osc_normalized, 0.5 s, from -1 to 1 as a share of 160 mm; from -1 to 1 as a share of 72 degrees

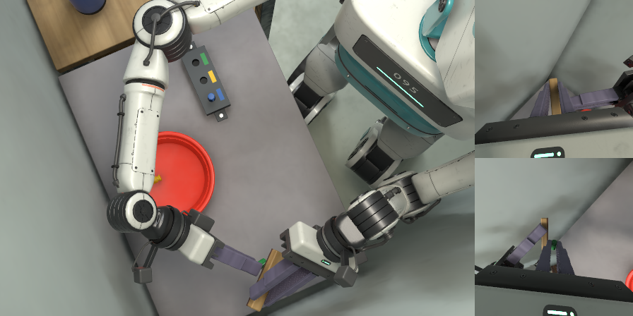R 537 16 192, -20 78 -59, 11 -58 -81, 13. L 559 66 209, 82 -11 -56, 21 -85 48, 21. Base. Camera 474 -67 1268, -6 -6 -100, -66 75 0

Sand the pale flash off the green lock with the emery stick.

[-0.016, 0.020, 0.045, -0.003, 0.007, -0.004, 1.00, 0.000, 0.000, 0.000, 0.000, 0.000, 0.000, 1.00, 0.000, 0.000, 0.000]
